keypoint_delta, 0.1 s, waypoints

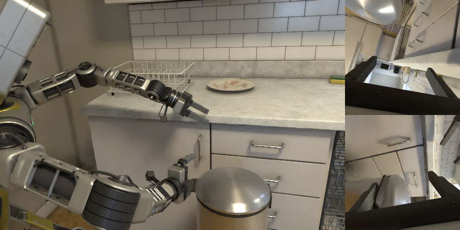R 36 528 808, 50 17 85, 8 -98 15, 110. L 102 378 955, 86 49 -12, 12 4 99, 110. Camera 1322, -2 36 93, 100 5 0

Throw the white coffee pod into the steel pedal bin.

R500507500498500500500500500 L500501500
